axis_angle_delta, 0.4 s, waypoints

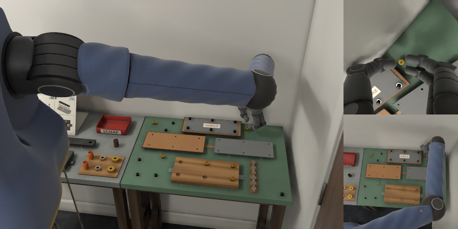R 714 -840 860, 20 -2 -98, -83 -54 -16, 20, tips 0 -22 159, 15 20 160, -15 21 160. Base. Camera -705 -554 1909, 82 5 -57, 4 -100 -3

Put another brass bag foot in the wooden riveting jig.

position: 0.1 0.1 -2.7; rotation: -0.85 -0.50 0.14 0.5; gripper: 2.0; thumb: 0.0 0.0 0.0; index: 0.0 0.0 0.0; middle: 0.0 0.0 0.0
base: 0.0 0.0 0.0
